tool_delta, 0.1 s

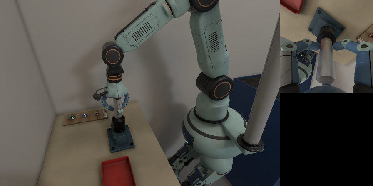R -95 405 533, 1 100 0, -34 0 94, 33, tips 0 -24 133, 21 12 133, -21 12 132. Base. Camera 570, 0 51 86, 100 0 0

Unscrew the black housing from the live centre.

R500500500500500555500t500500500i500500500m500500500
